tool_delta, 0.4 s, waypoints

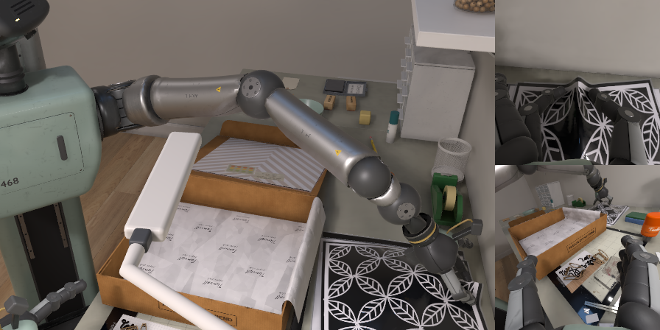R -238 641 546, 80 22 55, 54 10 -83, 126, tips 0 -75 145, 23 74 147, 0 74 147, -23 74 147. L 427 730 706, 65 75 -15, -22 1 -97, 36, tips 0 27 145, 23 -101 130, 0 -27 147, -23 -102 130. Camera 766, 0 54 84, 100 -1 0

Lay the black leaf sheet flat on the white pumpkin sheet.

R500500500500500500500 L500500500500500500469t500486496i500504504m500522493r500505504
